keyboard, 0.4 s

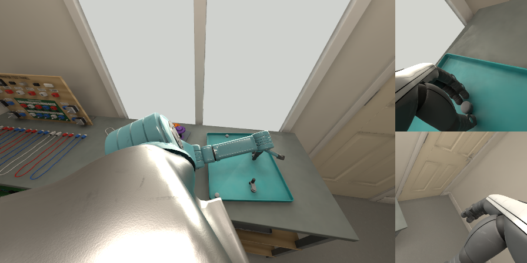R 408 71 -62, 0 100 0, 95 0 32, 96, tips 15 -12 123, 21 106 124, 4 106 125. L 302 558 439, 0 100 0, -41 -1 -91, 28, tips 15 -25 125, 24 -69 125, 7 -68 126. Base. Head 71 42. Camera 577, 0 66 75, 100 0 0

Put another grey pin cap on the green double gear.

L> x19 thumb 1 -15 -3 index -1 11 -2 middle -1 10 -2
